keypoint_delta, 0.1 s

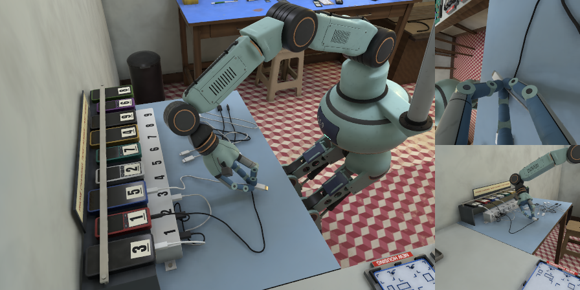R 78 637 566, 65 75 -14, -73 66 16, 7, tips 0 -16 142, 7 -6 147, -7 -5 148. Base. Camera 672, 0 66 75, 100 0 0

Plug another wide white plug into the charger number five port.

R501495498509494504480516508t500504498i472493482m528493482 B500500500
